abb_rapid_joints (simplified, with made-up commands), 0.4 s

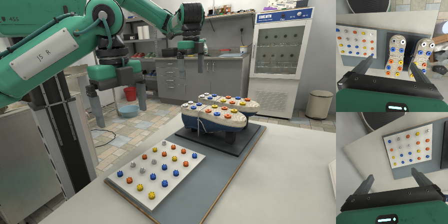R joints 31 2 -46 97 26 -116 53, 502 15 275, 0 0 -100, 0 100 0, 110. L joints 11 63 -24 120 61 -94 38, 432 387 303, 0 0 -100, 0 100 0, 110. Torso joints 901. Base. Camera 873 -195 439, -66 65 -38, 72 69 -7
T_ROB_R: MoveAbsJ [30.5,2.4,-46.4,97.2,25.7,-115.5,53.2], v10, fine, tool0;
T_ROB_R: g_MoveTo 110.0;
T_ROB_L: MoveAbsJ [11.1,62.7,-24.3,120.4,61.1,-93.9,38.0], v10, fine, tool0;
T_ROB_L: g_MoveTo 110.0;
Set_torso [900.7];
Set_base [0.0,0.0,0.0];

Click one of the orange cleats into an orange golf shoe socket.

T_ROB_R: MoveAbsJ [30.6,2.5,-46.3,97.0,25.8,-115.3,53.0], v150, fine, tool0;
T_ROB_L: MoveAbsJ [11.4,62.4,-24.5,120.2,61.0,-94.2,37.9], v150, fine, tool0;
Set_base [-26.0,50.7,-10.7];
